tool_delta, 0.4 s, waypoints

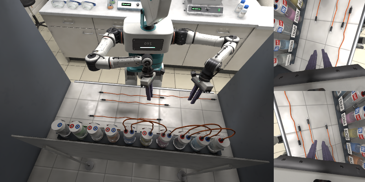R 92 794 479, 12 93 -34, -44 -26 -86, 21. L 360 794 455, -19 93 -31, -29 25 92, 21. Base. Camera 907, 1 83 55, 100 -1 0

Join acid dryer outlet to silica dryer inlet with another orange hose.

R502415524523468467500 L390539505477467533500 B500500500
